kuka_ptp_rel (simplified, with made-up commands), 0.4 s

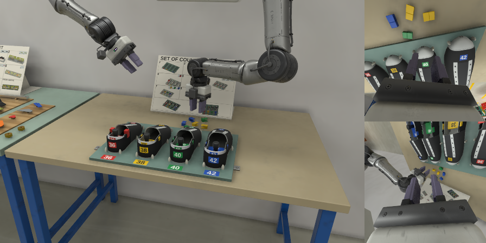R joints -5 77 -57 140 60 -28 48, 160 -204 309, 0 70 -71, 0 -71 -70, 27. L joints 25 14 -121 110 14 -86 -82, 28 13 118, 0 0 -100, 37 93 0, 32. Torso joints 612. Base. Camera 1134 217 538, -89 -22 -39, -24 97 2

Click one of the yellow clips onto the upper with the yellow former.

R: PTP_REL {A1 0.12, A2 -0.12, A3 0.04, A4 -0.04, A5 0.07, A6 -0.12, A7 -0.01}
L: PTP_REL {A1 -6.41, A2 -6.17, A3 -3.38, A4 -11.46, A5 -2.95, A6 3.96, A7 -0.48}
